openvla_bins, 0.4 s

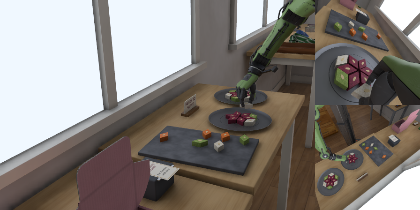R 414 -8 1605, 5 94 32, -87 20 -46, 16, tips 15 25 124, 15 68 126, 7 44 67, -10 42 59. Base. Camera 622, -5 -94 -34

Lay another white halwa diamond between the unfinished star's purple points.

129 128 128 128 128 128 4 128 128 128 128 128 128 128 128 128 128 128 128 128 128 128
